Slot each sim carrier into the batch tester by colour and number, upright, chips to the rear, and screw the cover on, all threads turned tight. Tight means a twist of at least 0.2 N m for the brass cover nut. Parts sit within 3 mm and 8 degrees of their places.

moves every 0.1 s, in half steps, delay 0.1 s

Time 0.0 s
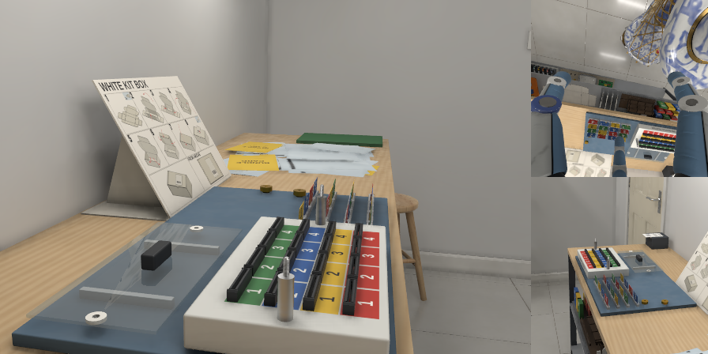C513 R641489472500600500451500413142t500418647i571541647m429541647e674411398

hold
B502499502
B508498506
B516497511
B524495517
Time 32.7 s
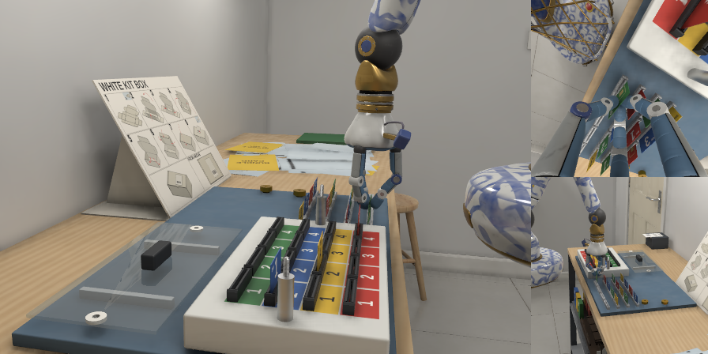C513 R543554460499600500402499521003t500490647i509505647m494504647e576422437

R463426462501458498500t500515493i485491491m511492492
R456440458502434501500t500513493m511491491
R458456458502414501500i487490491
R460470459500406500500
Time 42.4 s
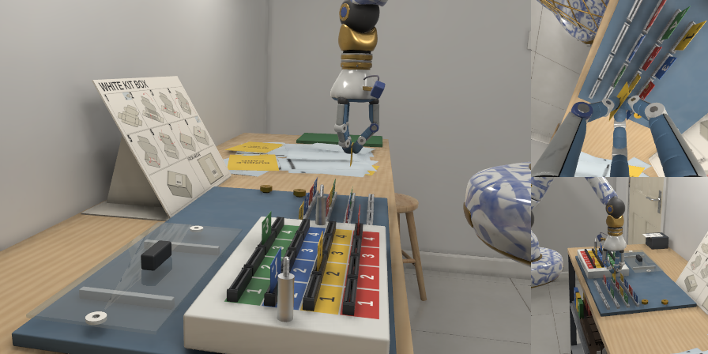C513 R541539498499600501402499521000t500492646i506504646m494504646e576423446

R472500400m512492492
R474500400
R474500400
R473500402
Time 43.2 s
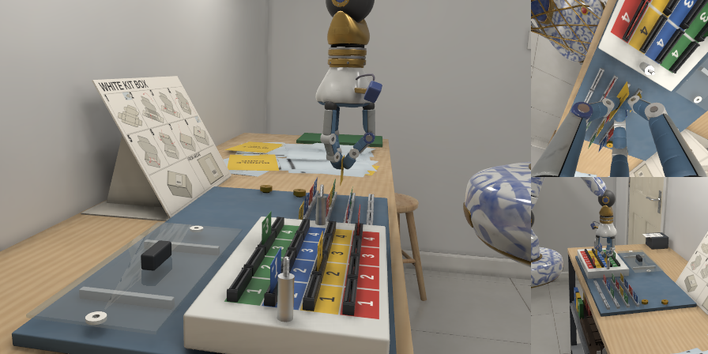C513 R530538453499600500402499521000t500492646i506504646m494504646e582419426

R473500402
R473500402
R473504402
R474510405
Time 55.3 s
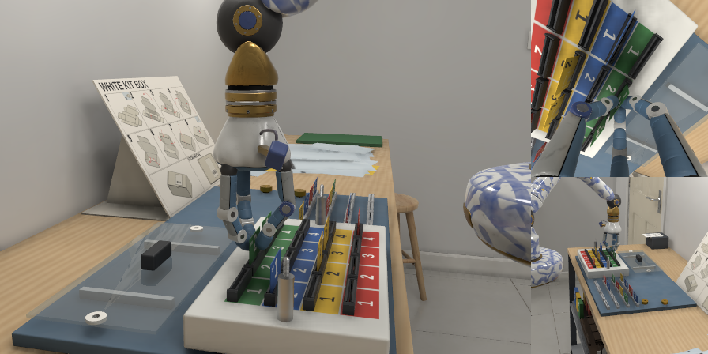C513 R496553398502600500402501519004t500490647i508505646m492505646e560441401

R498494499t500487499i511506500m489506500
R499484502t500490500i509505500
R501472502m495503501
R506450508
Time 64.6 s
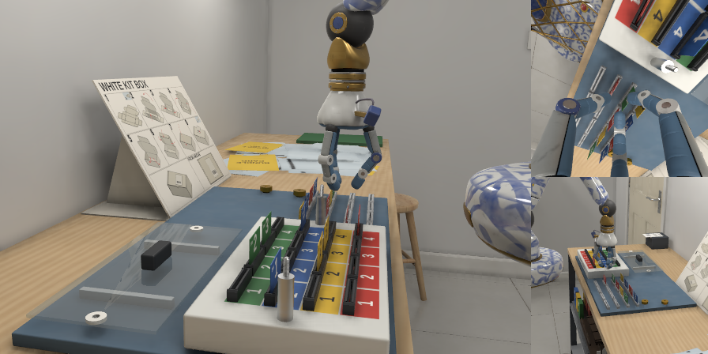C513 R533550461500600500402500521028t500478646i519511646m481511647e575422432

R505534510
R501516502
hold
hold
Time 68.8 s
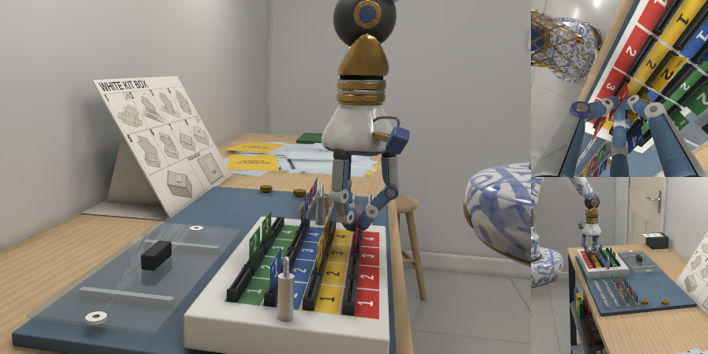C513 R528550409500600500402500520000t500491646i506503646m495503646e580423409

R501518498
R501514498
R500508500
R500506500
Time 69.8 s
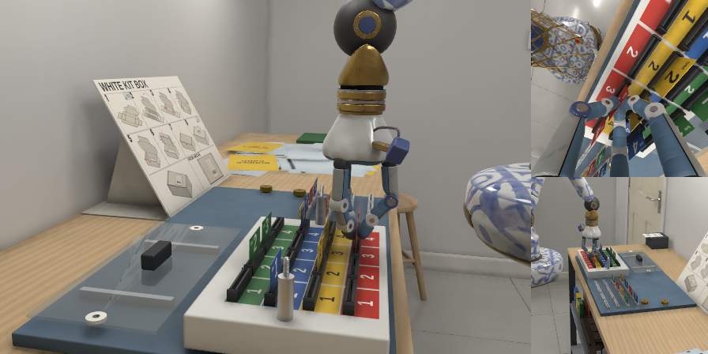C513 R529552409500600500402500520000t500491646i507504646m495503647e578424408

Ri502501499m498501499
R498500501t500498500i502501500
R498498501t500491500i508504500m490505500
R500496500t500488500i510506500m488507500
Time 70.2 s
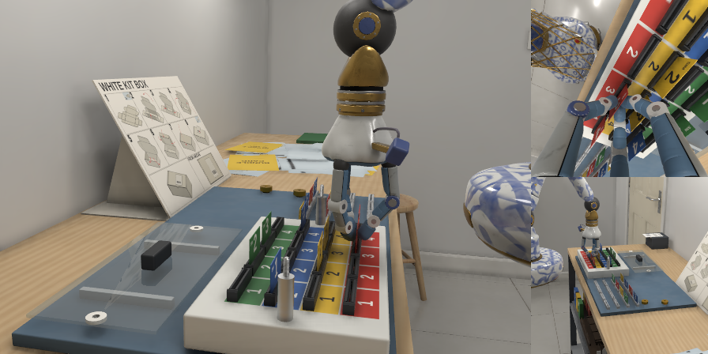C513 R528553409500600500402500520004t500488646i509505646m493504646e578425408

R499486502t500491500i509505500
R500474506t500497500
R502456521
R504446541
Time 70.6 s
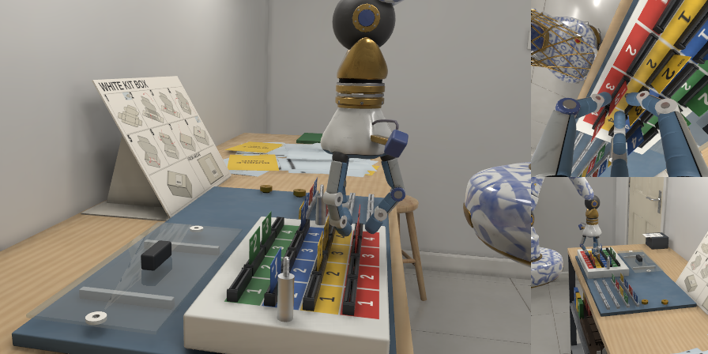C513 R528549410500600500402500520027t500478646i518510646m482511646e580423409

R507458569
R508478592
R507496602
R509506603
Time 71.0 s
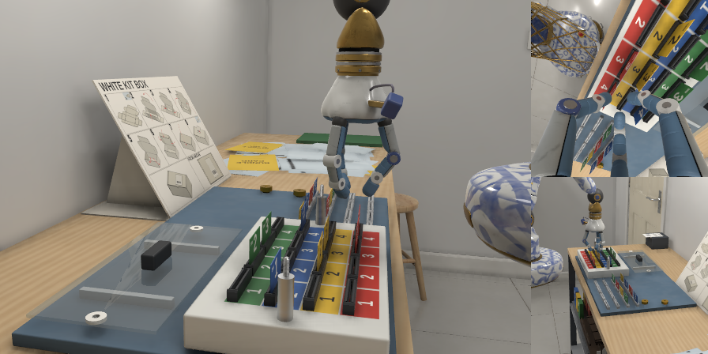C513 R529541424500600500402500520028t500478646i519510646m481511646e585419418

R509512603502500501500
R508512605
R509512603
R507512602e471514533
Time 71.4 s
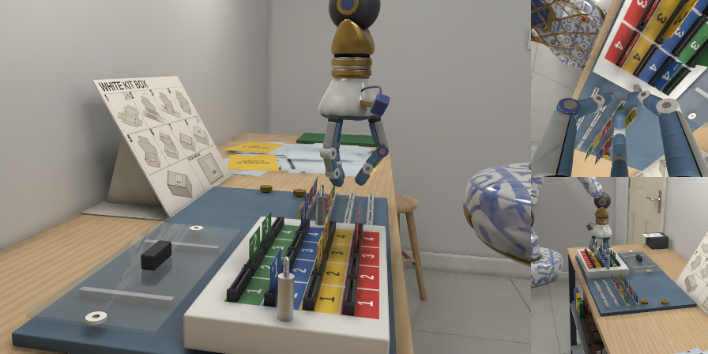C513 R531543447500600500402500520028t500478646i519510646m481511646e581419426

R507512602
R509512603
R508512605
R507512602
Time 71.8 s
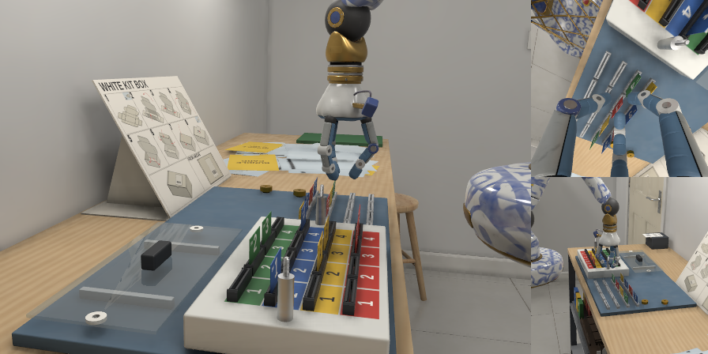C513 R533545471500600500402500520028t500478646i519510646m481511646e575423435

R507512602
R508512605
R508514605499502502500
R507516600
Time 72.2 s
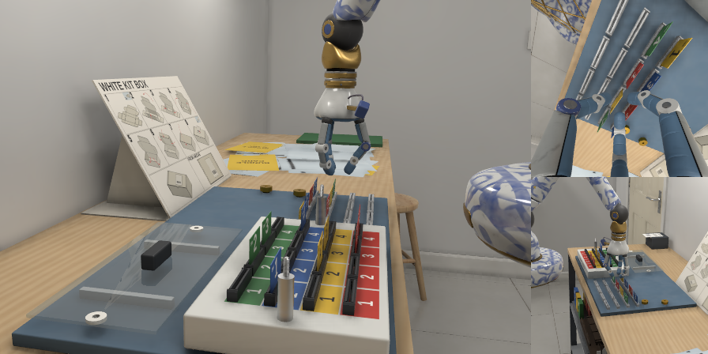C513 R534548494501600500402501520028t500478646i519510646m481511646e569428448

R508522590
R506528577
R504528549e483530530
R502524521
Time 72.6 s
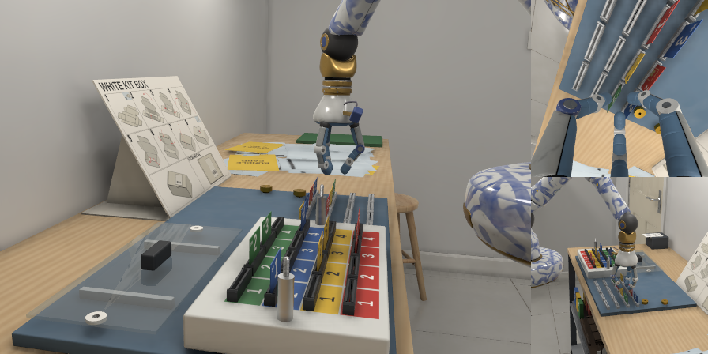C513 R536553514500600499402501520028t500478646i519510646m481511646e565436462

R500512506
hold
R500500500502500501500
hold
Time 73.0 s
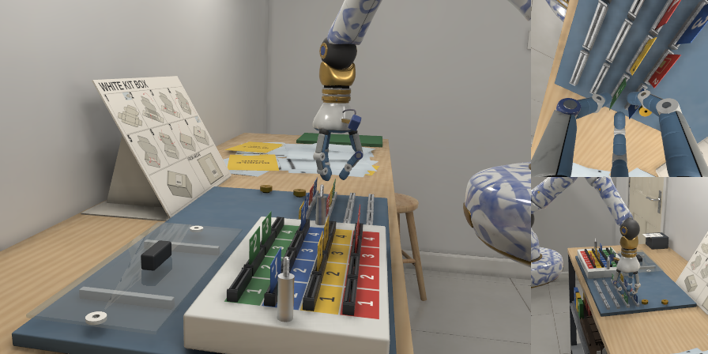C513 R536556517500600500402500521028t500478646i519510646m481511646e564439464

hold
hold
R501512498t500504500i496498500m504498500
R501526498
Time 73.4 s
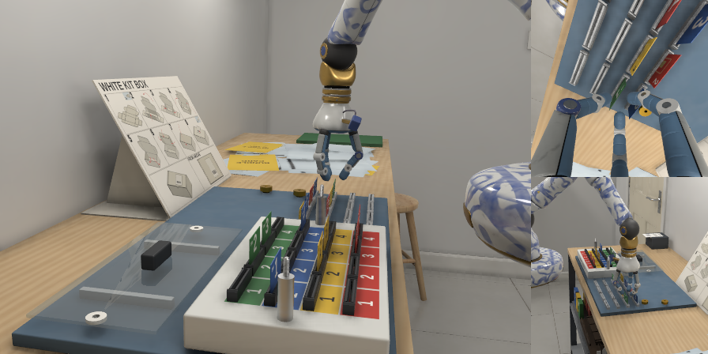C513 R536557517500600500402500521028t500478646i519510646m481511646e564439463

R500526500t500504500
R500518500t500504500i496498500m504497500
Rt500504500i496498500
R500502500t500504500m504497500
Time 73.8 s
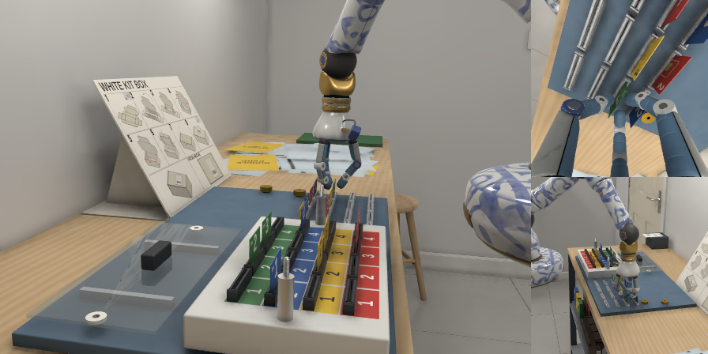C513 R536561517500600500402500521020t500483646i515509646m484510646e562441465

Rt500504500i496498500m504498500
Rt500504500i496498500m504498500
Rt500504500i496498500m504498500
R501498498t500504500i496498500m504497500
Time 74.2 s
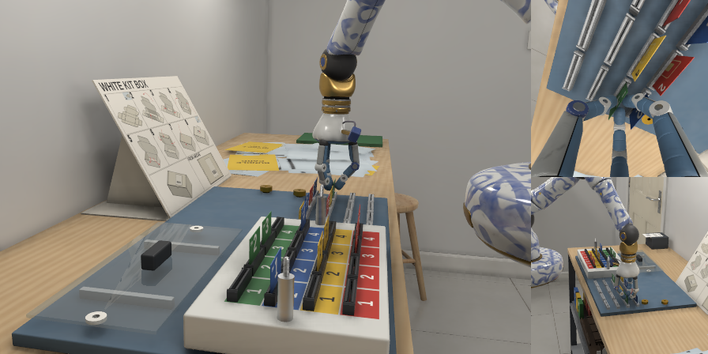C513 R536562517500600501402500521009t500488646i511506646m489506647e562442465

R500486500t500504500i496498500m504497500
R500472500t500499500i496497500m505497500
R499446496i495497500m500500499
R498424487t500505498i496497497m505497497
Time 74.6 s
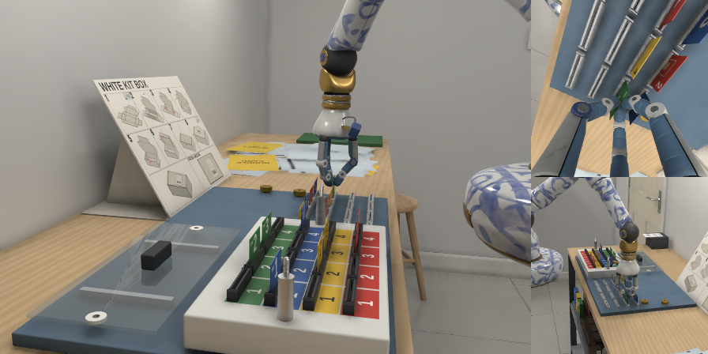C513 R536559517500600501402500521003t500490647i507505647m492505647e563440464

R491418466t500510495i491495493m510494493
R481424444t500513494i487492490m515492491
R473444423
R469466407
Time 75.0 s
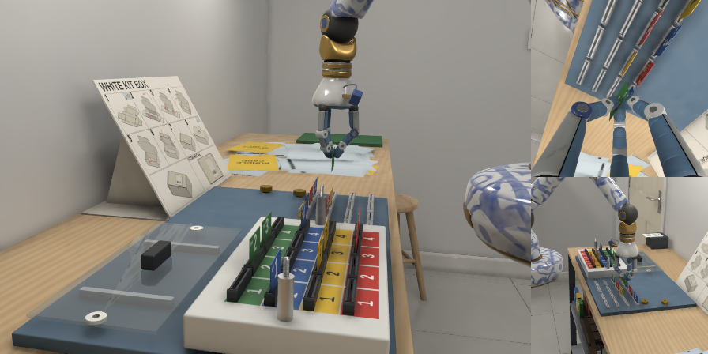C513 R534542510499600501402499521000t500492646i506504646m494504646e569430454

R467482400i488493492
R467492400e505486443
R465496400e503490447
R465496400
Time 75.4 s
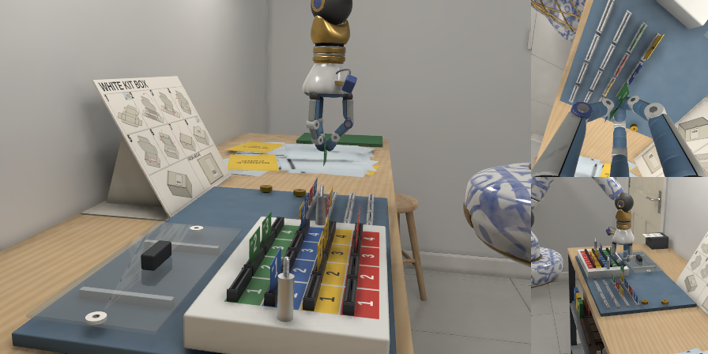C513 R527537488499600501402499521000t500492646i506504646m494504646e573424441

R467494400
R465494400
R466496398
R466496398
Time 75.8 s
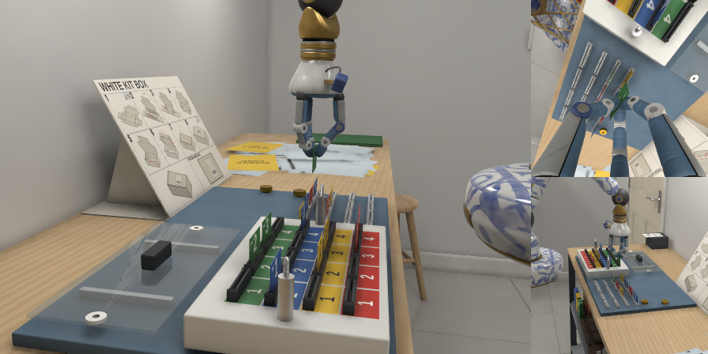C513 R519536465499600501402499521000t500492646i506504646m494504646e575423432

R465494400
R467494402
R467496400
R467496400e493512454
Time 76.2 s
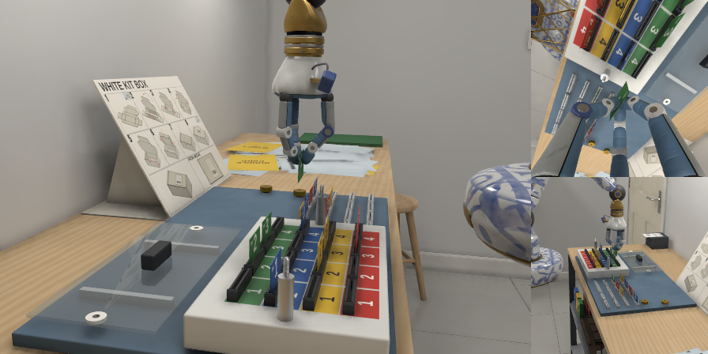C513 R512535443499600501402499521000t500492646i506504646m494504646e575423423

R465494400
R465494400
R465496400
R465496400
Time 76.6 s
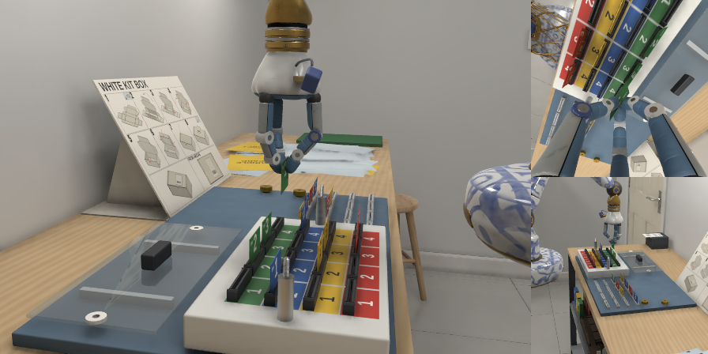C513 R505534420499600501402499521000t500492646i506504646m494504646e573426413

R465496400
R467498400
R468510405
R470528414
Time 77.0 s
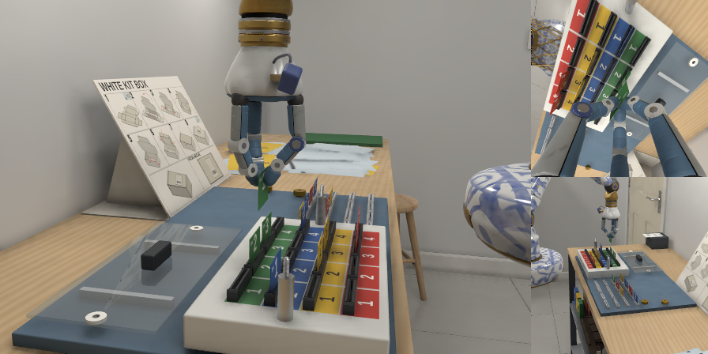C513 R497533397499600501402499521000t500492646i506504646m494504646e570432404

R476550434
R485562458
R493552481498500501500
R497532495
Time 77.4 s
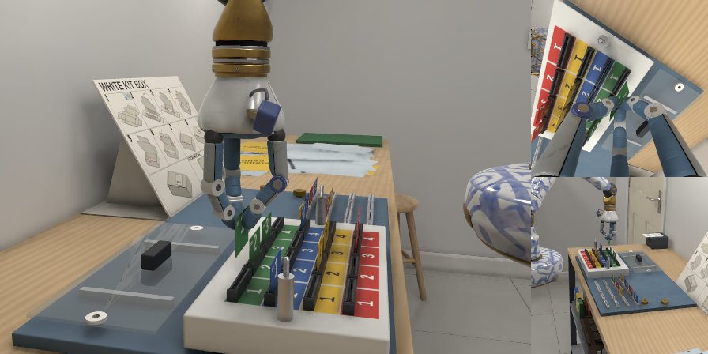C513 R492543382499600501402499521000t500492646i506504646m494504646e563441396

R500516500
hold
hold
hold
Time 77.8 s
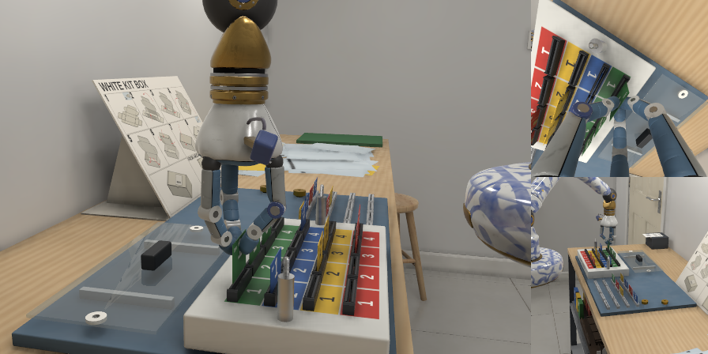C513 R492548381499600500402499521000t500492646i506504646m494504646e562443395

hold
R500504500e498506491
R500508500501500498500
R500512500
R502516501
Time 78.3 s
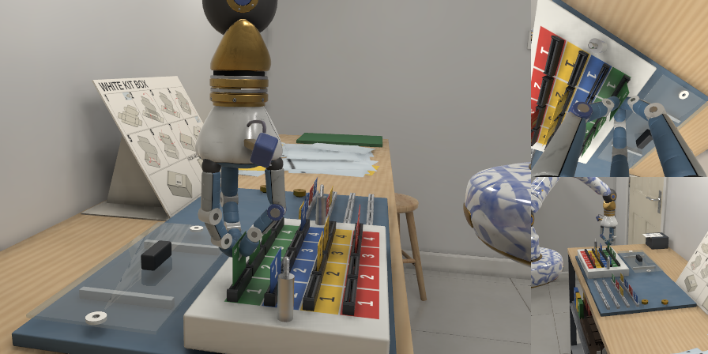C513 R492549381499600500402499521000t500492646i506504646m494504646e562444394

R502518501
R500518500
R499514502
R500508500
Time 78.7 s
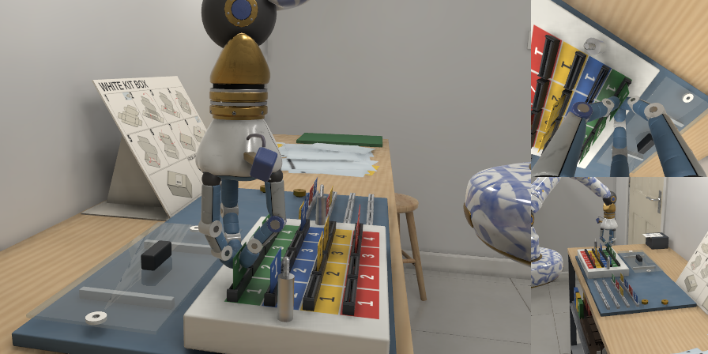C513 R492552381499600500402499521000t500492646i506504646m494504646e560446394

Rm512492492
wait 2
Rt500505497i494496496m506496496
R499502502t500499500i499500500m501500500
R499500502i501500500m499500500
Rt500499500i501501500m499501500
Rt500498500i502501500m498501500
Rt500498500i502501500m498501500
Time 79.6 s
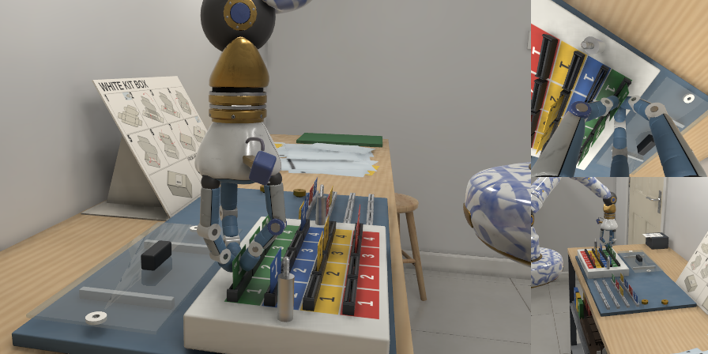C513 R492552381499600500402499521003t500490646i507505646m493505646e560446394

Rt500491500i508504500m492504500
R498496499t500489500i510505500m489505500
R499484502t500491500i509505500
R503468505i506503500
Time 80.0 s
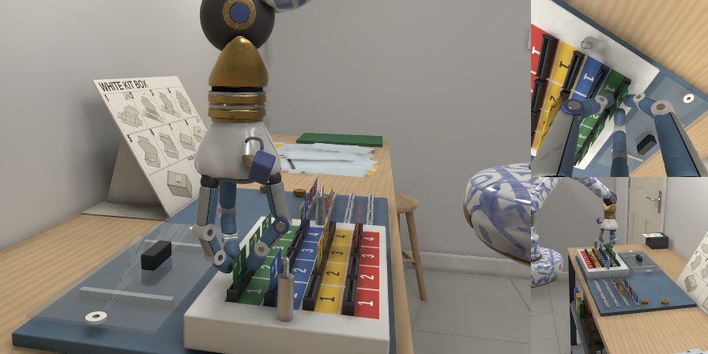C513 R492552381499600500402499521020t500481646i514509646m485509646e560446394

R507448519
R512434537
R524444566
R532466589
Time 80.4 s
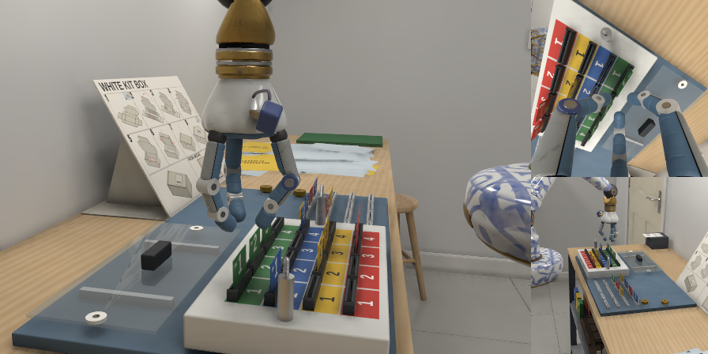C513 R494540387499600500402499521027t500478646i518511646m481511646e564439398

R535490600
R538504603
R538510603
R538510603
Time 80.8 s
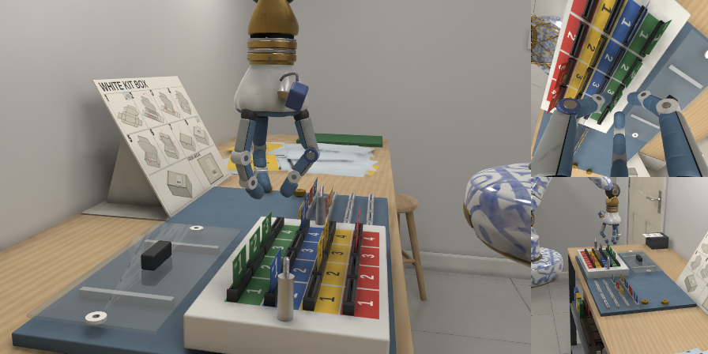C513 R502538410499600499402499521027t500478646i519511646m481511646e569430408

R537510605e508484536
R537510605
R536512603
R535512605
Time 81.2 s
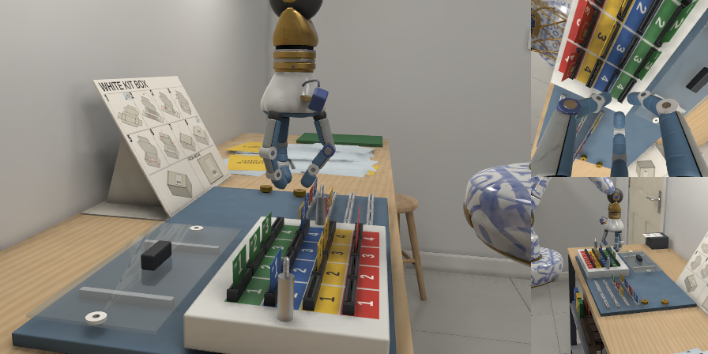C513 R510541433499600499402499521027t500478646i519511646m481511646e571426417

R536510603
R536510603502500501500
R537510605
R535510605
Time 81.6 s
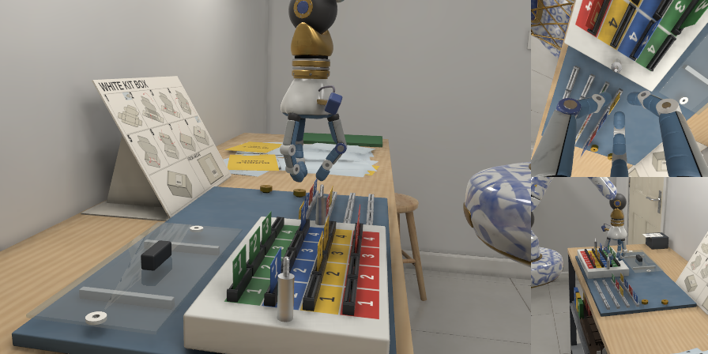C513 R517543457499600500402499521028t500478646i519511646m481511646e571425428

R536512603
R536512603
R537512605
R536516603
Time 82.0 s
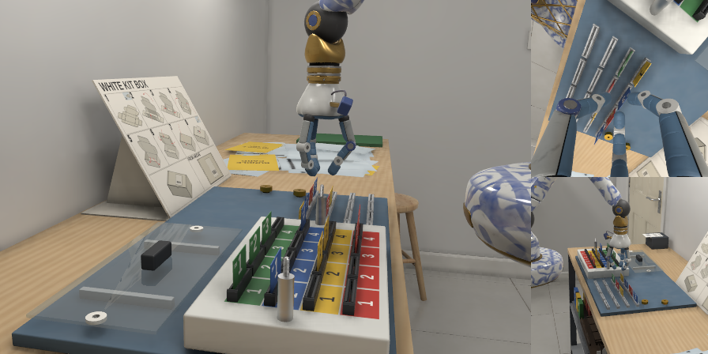C513 R525546480500600500402500521028t500478646i519511646m481511646e570426440

R531530591e481526549
R524542572
R514540544
R507532519
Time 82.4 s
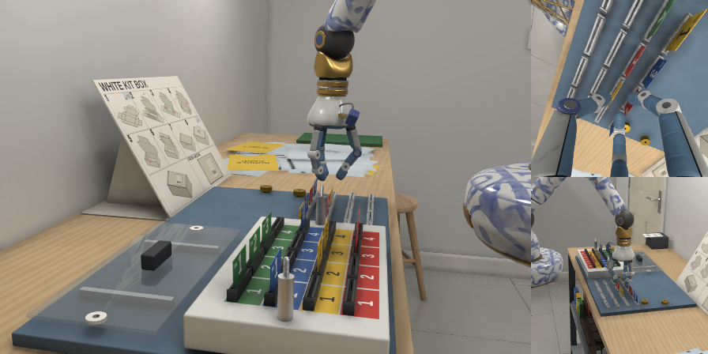C513 R532553499500600500402500521028t500478646i519511646m481511646e566432451

R503518503
hold
hold
hold
hold
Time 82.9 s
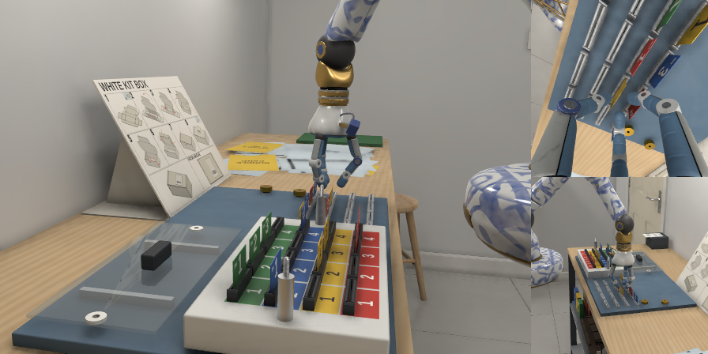C513 R532557500500600501402500521028t500478646i519511646m481511646e564434454

R500512500t500505500i497498500m504498500
R500526500
R500526500i497498500m504498500
R500518500t500505500i496498500m504498500
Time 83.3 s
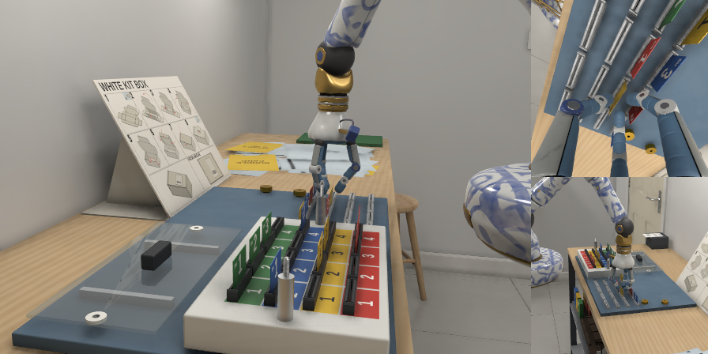C513 R532560500500600501402500521021t500482646i516509646m484509647e563436455

Rt500505500i496498500m504498500
R500502500m504498500
Rt500505500i496498500m504497500
Rt500505500i496498500m504497500
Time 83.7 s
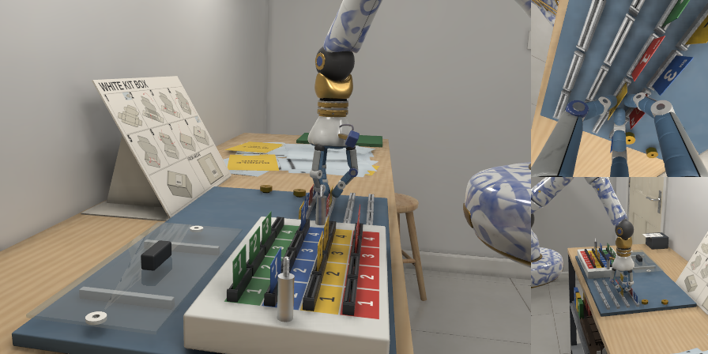C513 R532562500500600501402500521012t500487646i513507646m488507647e562437456

Rt500505500i496498500m504497500
R500498500t500505500i496497500m505498500
R501488498t500499500i496497500m500500499
R501474498t500499499i496497500m500500499
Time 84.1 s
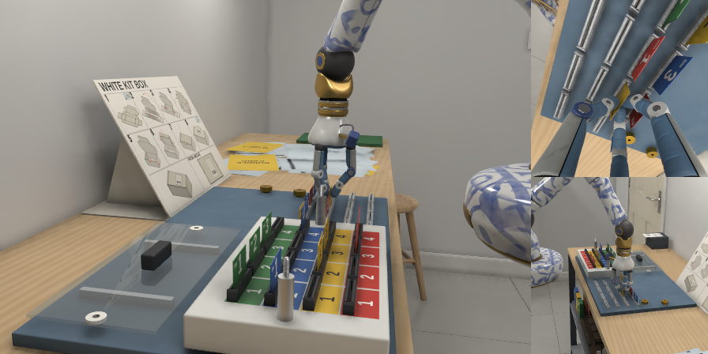C513 R532561500500600501402500521004t500491647i509506647m491506648e562437456

R501450496t500504498i497498498m504497498
R501430490500498500500t500510496i494496496m510494496
R497418470500480500500t500514494i490494493m514491492
R494418450500458500500i489492492m514491491
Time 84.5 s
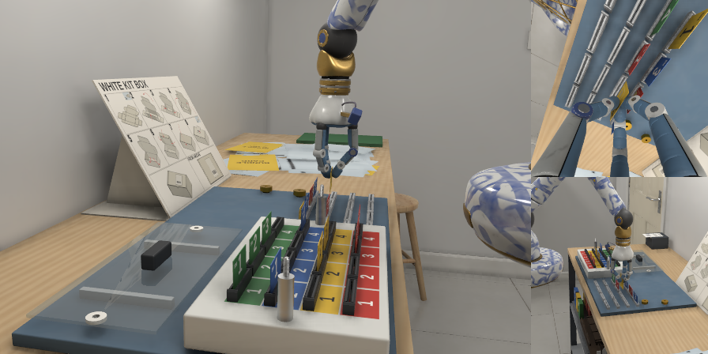C513 R532549498500600501402500518000t500492647i507505646m494505647e567431452

R492438437500434500500
R492462431500414500500m512490492
R492480431501404498500
R492488435501404498500
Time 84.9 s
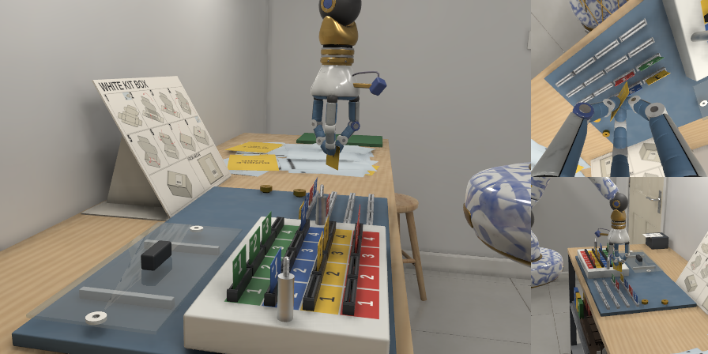C513 R531537483499600501407500464000t500493647i506505646m494505646e578422444

R492492437500404500500
R492494437500404500500
R492494437500406500500
R490494434499404498500e509492484
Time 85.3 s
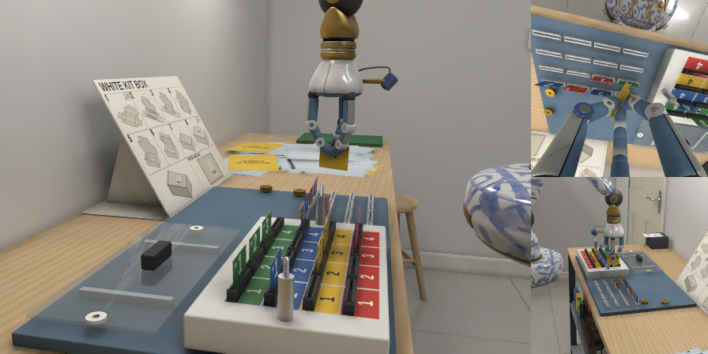C513 R529536469500600501456501410000t500493647i506505646m494505646e584419442

R492494437501404498500i490491492m511489491
R492496437500404500500
R494494438498406499500
R492494437498404499500
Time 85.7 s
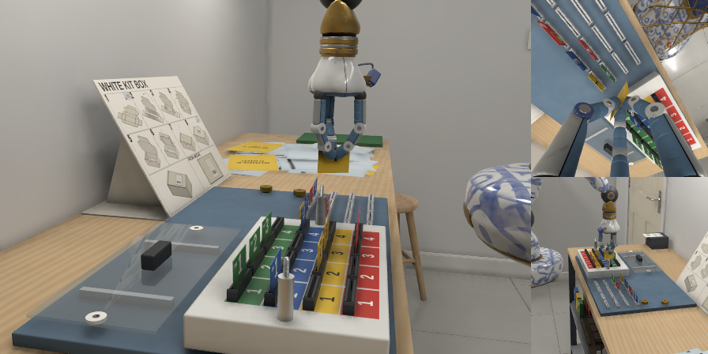C513 R527535455500600502528502404000t500493647i506504646m494504646e586417439

R490496434500404500500
R491498433500406500500
R491512426498412499500
R492528422499422498500
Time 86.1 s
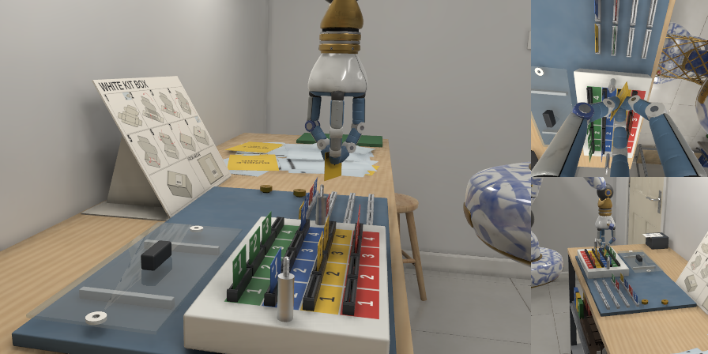C513 R525534439500600502585501447000t500493647i507504646m494504646e587417437

R493546439500448500500
R495558461499476502500i491491494m510488492
R497550482498492499500
R500532494
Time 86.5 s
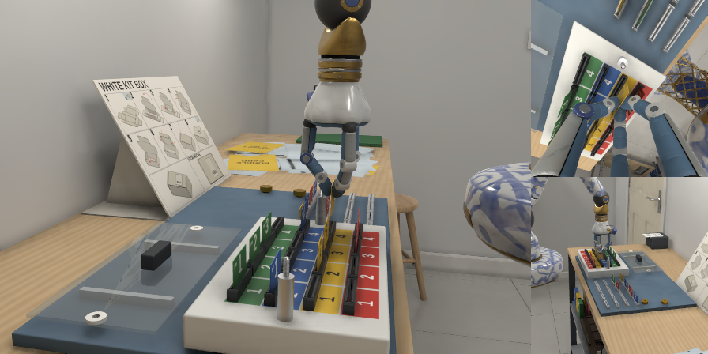C513 R524544428500600502597500478000t500493647i507504646m494504646e579420435

R500514500499500502500
hold
hold
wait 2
R501504498501500502500
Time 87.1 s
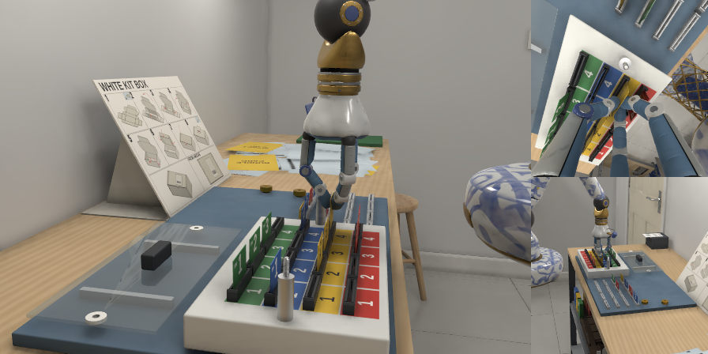C513 R524548427500600501598501479000t500492647i507504646m494504646e576422436

R501510498503502503500
R501514498
R500516500
R500516500
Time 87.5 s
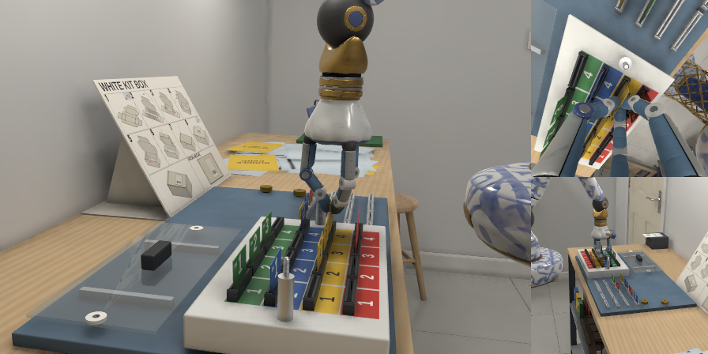C513 R524549427498600503597502478000t500492647i507504646m494504646e575422435

R501518498
R501514498
R500508500
hold
